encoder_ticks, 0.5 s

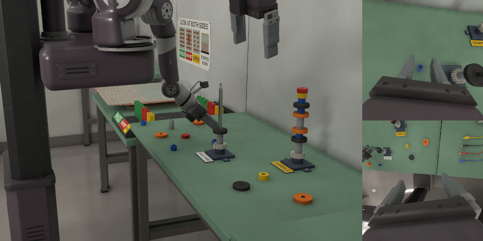R joints 29 -7 21 130 33 35 115, 324 -256 438, 23 23 -95, 17 -97 -19, 94. L joints 31 73 43 57 132 43 7, 518 336 73, 72 -15 -68, -21 -98 -1, 42. Torso joints 882. Base. Camera -171 -1098 543, 35 90 -27, 93 -36 -1
2383,1973,2287,3522,2422,2450,3359,94,2405,2884,2536,2692,3550,2532,2123,42,882,0,0,2048

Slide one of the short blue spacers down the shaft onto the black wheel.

2384,1972,2288,3522,2422,2450,3358,94,2406,3031,2471,2583,3527,2516,2151,42,882,0,0,2048
